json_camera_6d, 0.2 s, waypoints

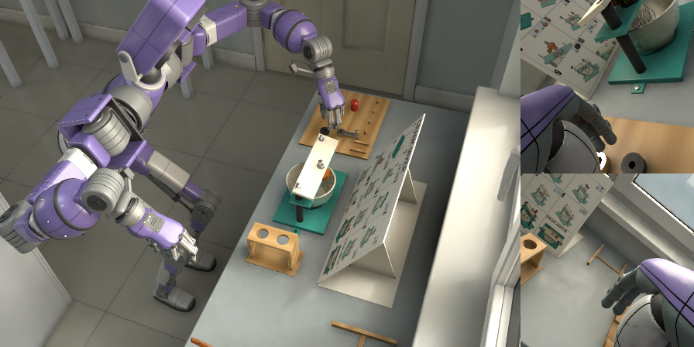R -191 171 1254, 8 66 74, 95 18 -26, 68, tips 15 5 125, 24 88 126, 6 88 125, -10 40 66. L 211 -164 1766, 8 66 74, -39 -67 64, 37, tips 15 -20 125, 24 -73 126, 6 -73 125, -10 -40 67. Base. Camera 1287, -8 -66 -75
{"right": {"position": [-0.191, 0.171, 1.254], "rotation": [0.305, -0.727, 0.615, 0.949, 0.179, -0.260], "gripper": 0.068, "thumb": [0.015, 0.005, 0.125], "index": [0.024, 0.088, 0.126], "middle": [0.006, 0.088, 0.125], "ring": [-0.010, 0.040, 0.066]}, "left": {"position": [0.211, -0.164, 1.766], "rotation": [-0.919, 0.337, -0.204, -0.386, -0.667, 0.637], "gripper": 0.037, "thumb": [0.015, -0.020, 0.125], "index": [0.024, -0.073, 0.126], "middle": [0.006, -0.073, 0.125], "ring": [-0.010, -0.040, 0.067]}, "base": [0.000, 0.000, 0.000]}

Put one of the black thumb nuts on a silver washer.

{"right": {"position": [-0.191, 0.171, 1.254], "rotation": [0.305, -0.727, 0.615, 0.949, 0.179, -0.260], "gripper": 0.068, "thumb": [0.015, 0.005, 0.125], "index": [0.024, 0.088, 0.126], "middle": [0.006, 0.088, 0.125], "ring": [-0.010, 0.040, 0.065]}, "left": {"position": [0.211, -0.161, 1.769], "rotation": [-0.918, 0.340, -0.203, -0.387, -0.667, 0.636], "gripper": 0.038, "thumb": [0.015, -0.020, 0.125], "index": [0.024, -0.073, 0.126], "middle": [0.006, -0.073, 0.125], "ring": [-0.010, -0.040, 0.067]}, "base": [0.000, 0.000, 0.000]}
